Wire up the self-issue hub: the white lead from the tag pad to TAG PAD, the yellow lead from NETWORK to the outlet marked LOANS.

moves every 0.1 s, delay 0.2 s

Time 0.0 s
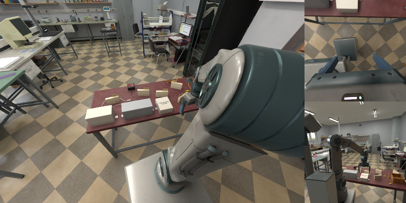C547 R555618343500600500594500535110e529522269 E480546

hold
E508500
E529501
E559502
E592503
E621504
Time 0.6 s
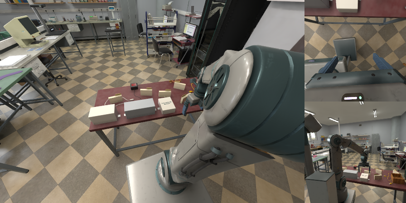C547 R562618339500600500596500530110e531522267 E483546

E643505
E655505
E657505
E648505
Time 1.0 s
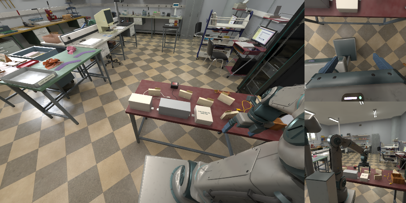C548 R609618295500600500598500479110e546522247 E512547

E629504
E602504
E567502
hold
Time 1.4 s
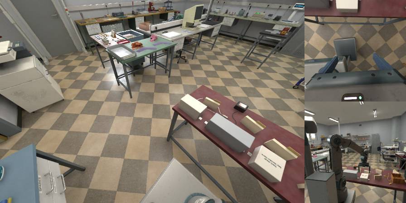C549 R628617221500600500568500427110e549521217 E547548

hold
hold
hold
hold
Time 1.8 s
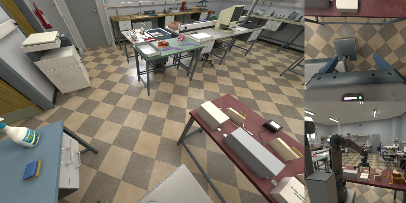C549 R624617199500600500555500416110e546521209 E557549

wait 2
E491500
E470500
E438500
E404500
E376500
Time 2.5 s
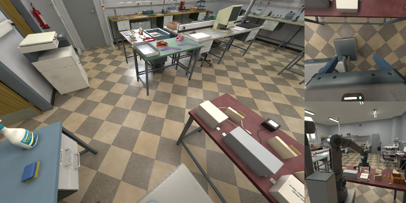C549 R625617203500600500557500418110e547521211 E555549

E358500
E352500
E358500
E376500
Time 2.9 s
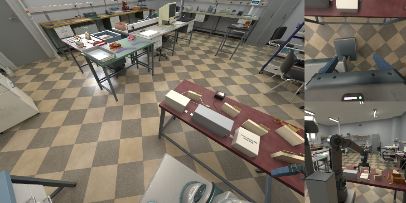C549 R623617261500600500588500452110e549521233 E529549

E405500
E442500
hold
hold
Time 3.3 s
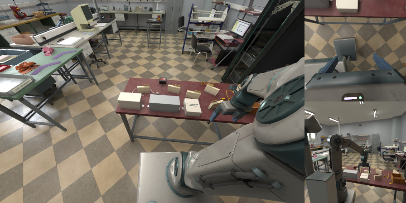C549 R588617321500600500600500505110e540521259 E497549

hold
hold
hold
hold
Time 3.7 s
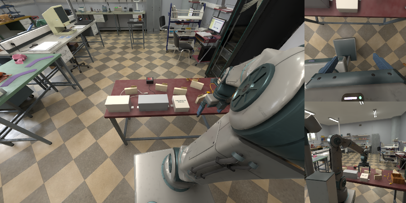C549 R578617330500600500599500515110e536521262 E491549

hold
B500500503
B500500510
B500500518
B500500527
B500500534
B500500541
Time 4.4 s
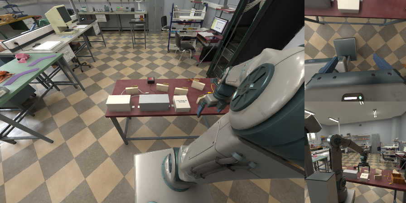C549 R578617330500600500599500515110e536521262 E491549

R499500500 B500500547
B500500553
B500500559
B500500565
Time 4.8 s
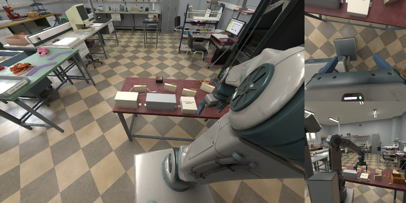C549 R578617330500600500599500515110e536521262 E491549

B500500570
B500500574
R500500501 B500500578
B500500582
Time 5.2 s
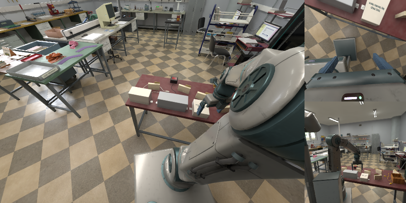C549 R578617330500600500599500515110e536521262 E491549

B500500584
B500500586
B500500587
B500500588
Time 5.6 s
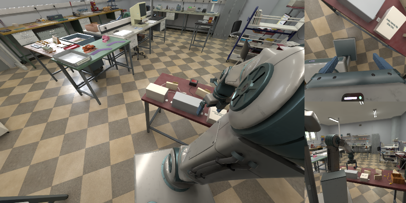C549 R578617330500600500599500515110e536521262 E491549

B500500587
B500500586
B500500584
B500500582
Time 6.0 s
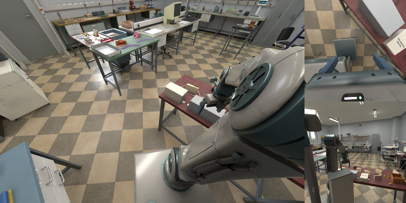C549 R578617330500600500599500515110e536521262 E491549

B500500579
B500500575
B500500570
B500500565
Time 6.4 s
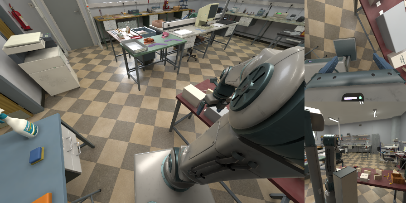C549 R578617330500600500599500515110e536521263 E491549

B500500559
B500500553
B500500547
B500500540
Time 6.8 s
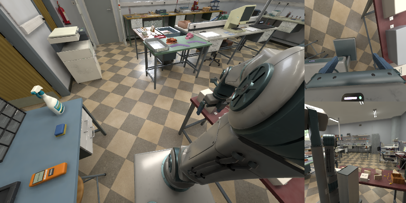C549 R578617330500600500599500515110e536521262 E491549

R500500499 B500500533
B500500525
B500500518
R501500500 B500500510
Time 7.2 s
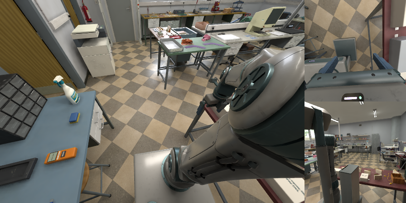C549 R578617330500600500599500515110e536521262 E491549

B501500504
B506500500
B514500499
B523500499
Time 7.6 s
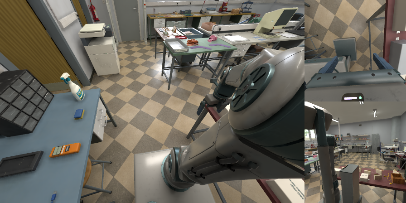C549 R578617330500600500599500515110e536521262 E491549

B531500499
B538500500
B545500500
B552500500
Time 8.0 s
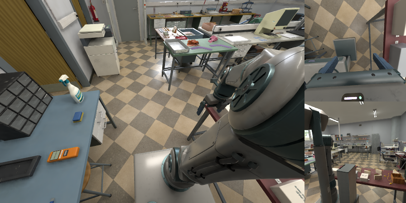C549 R578617330500600500599500515110e536521263 E491549

B558500500
B562500500
B566500500
B569500500
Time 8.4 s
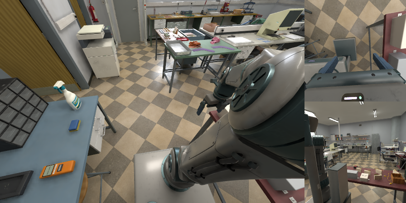C549 R578617330500600500599500515110e536521262 E491549

B572500500
B573500500
B573500500
B571500500
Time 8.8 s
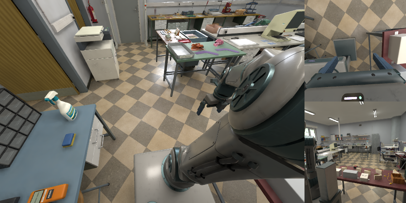C549 R578617330500600500599500515110e536521262 E491549

B570500500
B567500500
B564500500
B559500500
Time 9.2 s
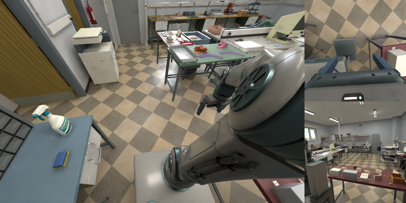C549 R578617330500600500599500515110e536521262 E491549

B554500500
B547500500
B540500500
B533500500
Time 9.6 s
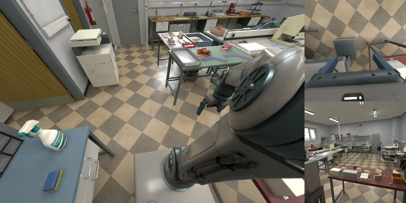C549 R578617330500600500599500515110e536521262 E491549

B526500500
B517500500
B509500500
B504500499
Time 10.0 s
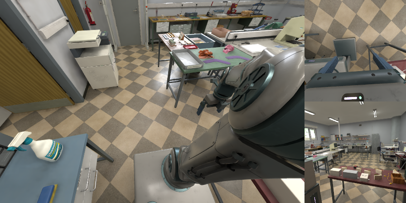C549 R578617330500600500599500515110e536521262 E491549

B505500494
B511500486
B519500478
B525499471
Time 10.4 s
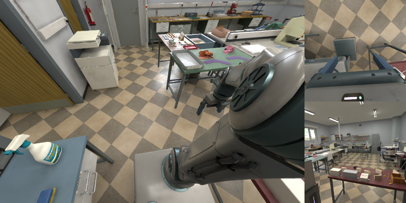C549 R578617330500600500599500515110e536521263 E491549

B531499465
R501500500 B536499459
B541498455
B546498448
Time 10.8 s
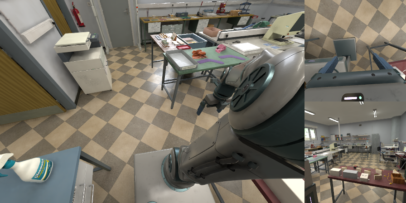C549 R578617330500600500599500515110e536521263 E491549

B551497443
B555497439
B559496434
B563496431
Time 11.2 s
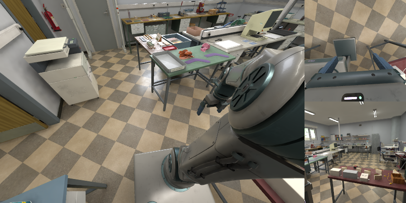C549 R578617330500600500599500515110e536521263 E491549

R501500500 B567496427
B569495424
B571495420
B573494418
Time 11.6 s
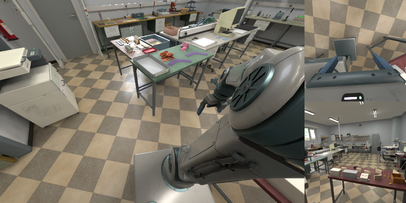C549 R578617330500600500599500515110e537521263 E492549

B575494418
B576494417
B576494418
B575494417
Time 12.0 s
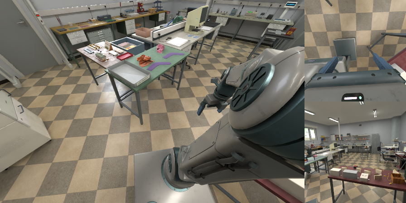C549 R578617329500600500599500515110e537521262 E492549

B574494417
B574494419
B572494421
B570494423
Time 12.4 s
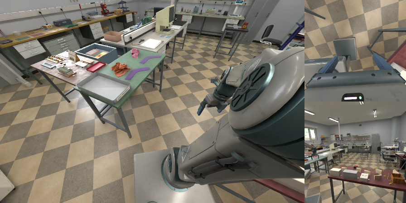C549 R578617329500600500599500515110e537521262 E492549

B567494427
B564495431
B560495436
B557496440
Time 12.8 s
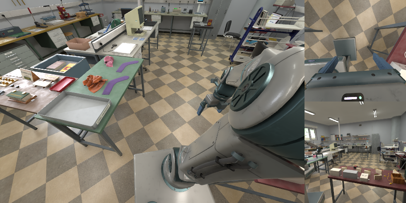C549 R578617329500600500599500515110e536521262 E492549

B552496444
R500500500 B548497449
B542497455
B537498462
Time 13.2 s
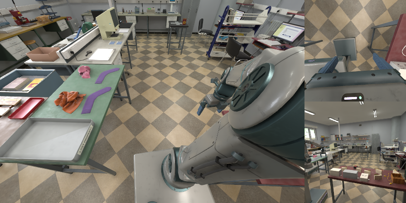C549 R578617329500600500599500515110e537521262 E492549

B532498468
B526498476
R500500500 B520499483
R499500500 B514499490
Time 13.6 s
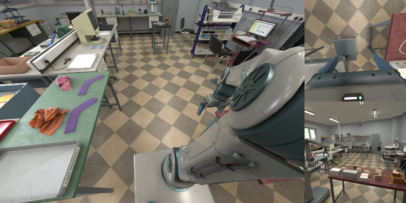C549 R578617329500600500599500515110e536521262 E491549

B508499494
B504499498
B506499499
B514499499
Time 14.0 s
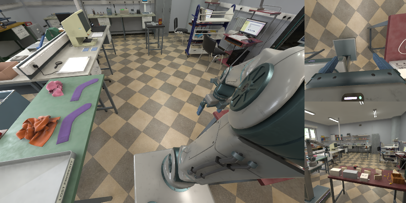C549 R578617330500600500599500515110e536521262 E491549

R500500501 B524499500
B534499505
B542500509
B549500510
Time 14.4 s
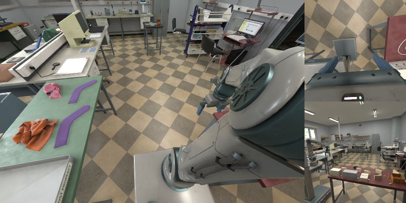C549 R578617330500600501599500515110e536521263 E491549

B555501510
B561501510
B565502510
B569502508
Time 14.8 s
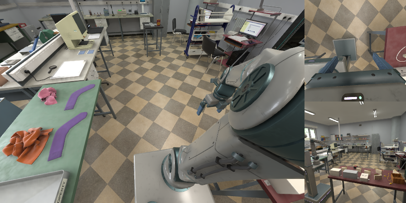C549 R578617330500600500599500515110e536521262 E491549

B571502506
B572502504
B572502503
B570502502
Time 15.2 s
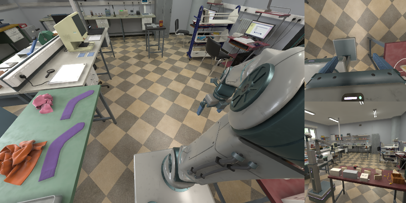C549 R578617330500600500599500515110e536521262 E491549

B568502501
B564502500
B559502498
B553501497
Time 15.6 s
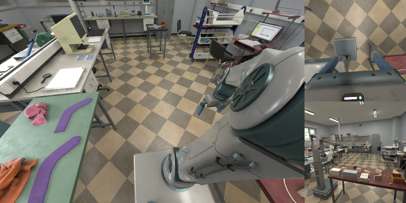C549 R578617330500600500599500515110e536521262 E491549

B547501497
B540501497
B531501498
B522501497
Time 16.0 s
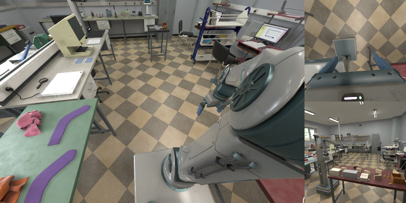C549 R578617330500600500599500515110e536521262 E491549

B513501498
hold
hold
hold
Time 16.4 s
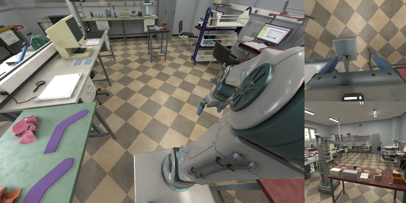C549 R578617330500600500599500515110e536521262 E491549

hold
hold
hold
hold
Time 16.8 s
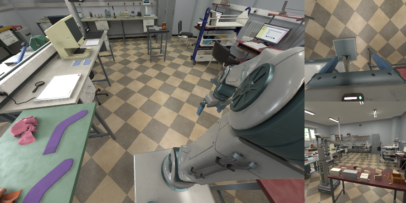C549 R578617330500600500599500515110e536521262 E491549

hold
hold
B500500500
B502500498
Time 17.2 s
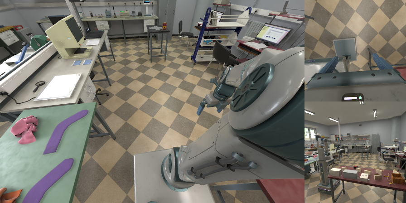C549 R578617330500600500599500515110e536521262 E491549

B506500492
B512500484
B517500475
B523499466
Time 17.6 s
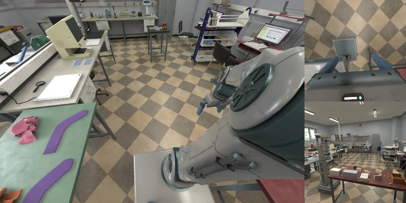C549 R578617330500600500599500515110e536521263 E491549

B528499459
B534498452
R501500500 B539498446
R501500500 B543497440
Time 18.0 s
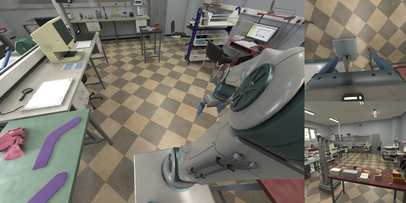C549 R578617330500600500599500515110e536521263 E491549

B547496436
B552496431
B556495428
B559495425
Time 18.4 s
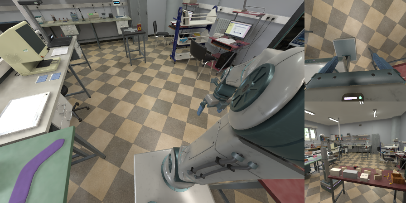C549 R578617330500600500599500515110e536521262 E492549

B561494421
B564494420
B566493418
B568493418
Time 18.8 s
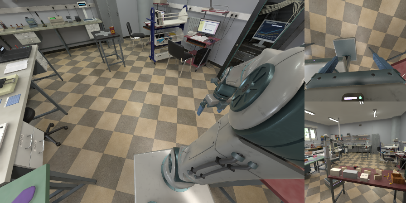C549 R578617330500600500599500515110e536521262 E492549

B569493417
B570493418
B570493417
R501500500 B570493417
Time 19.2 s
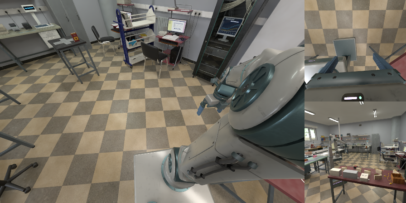C549 R578617330500600500599500515110e537521262 E492549

B569493418
B568494419
B566494421
B564494423
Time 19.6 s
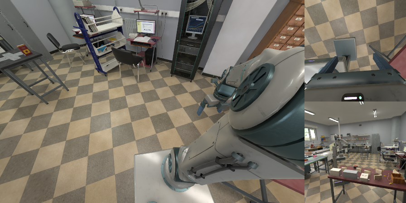C549 R578617329500600500599500515110e537521262 E492549

B562494426
B559495432
B555496437
B552496441
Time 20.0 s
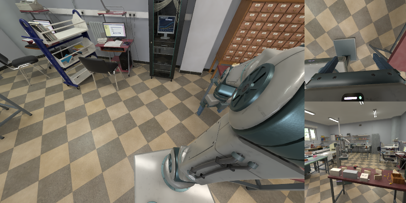C549 R578617329500600500599500515110e537521262 E492549

B548497445
B544497452
B539498458
R500500499 B534498464
